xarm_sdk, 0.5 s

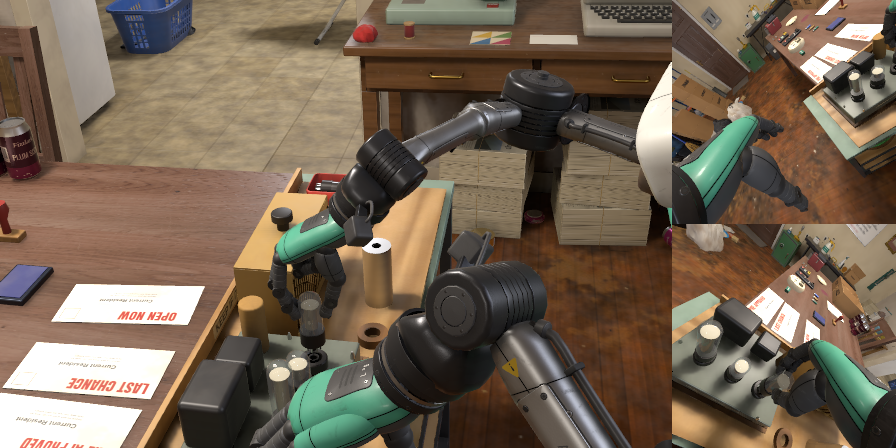R 621 -28 149, 0 0 -100, 100 2 0, 21, tips 15 28 124, 24 64 125, 7 65 126, -10 42 57, -22 41 51. L 491 311 246, 0 0 -100, -100 0 0, 96, tips 15 12 123, 21 -106 124, 4 -106 125, -13 -107 122, -28 -104 102. Base. Camera 364 740 749, 23 -83 -51, -97 -23 -6
right.set_servo_cartesian([621.3, -27.8, 148.8, 179.9, 0.0, 91.1])
right.set_gripper_position(185)
right.move_thumb(15.4, 28.5, 123.9)
right.move_index(23.5, 63.9, 125.2)
right.move_middle(7.1, 64.8, 125.6)
right.move_ring(-10.3, 42.0, 56.6)
right.move_little(-21.7, 41.1, 51.2)
left.set_servo_cartesian([491.2, 311.0, 246.3, 179.9, 0.0, -90.0])
left.set_gripper_position(850)
left.move_thumb(15.1, 12.0, 123.1)
left.move_index(21.1, -105.7, 124.2)
left.move_middle(4.0, -106.2, 125.3)
left.move_ring(-12.5, -106.9, 121.6)
left.move_little(-28.1, -104.4, 102.2)
base.move(0.0, 0.0, 0.0)

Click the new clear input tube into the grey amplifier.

right.set_servo_cartesian([622.0, -28.0, 144.8, 179.7, 0.0, 91.2])
right.set_gripper_position(55)
right.move_thumb(16.4, 47.5, 117.9)
right.move_index(22.5, 53.9, 122.2)
right.move_middle(6.1, 52.8, 120.6)
right.move_ring(-10.3, 43.2, 55.4)
right.move_little(-21.4, 41.5, 50.8)
left.set_servo_cartesian([491.2, 311.3, 246.2, 179.9, 0.0, -90.0])
base.move(-0.1, 0.0, 0.0)
